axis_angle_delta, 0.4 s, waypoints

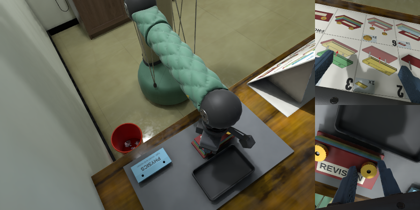R 877 -342 69, 0 1 -100, 59 -81 -1, 35. L 806 195 245, 0 0 -100, 0 100 0, 110. Base. Camera 1020 -542 654, -51 20 -84, 50 86 -10

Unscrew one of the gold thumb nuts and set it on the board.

right position: 0.1 -0.1 0.1; rotation: -0.40 -0.05 -0.92 1.6; gripper: 1.6
left position: 0.0 0.0 0.0; rotation: 0.53 -0.84 0.08 0.1
base: 0.0 0.1 0.0
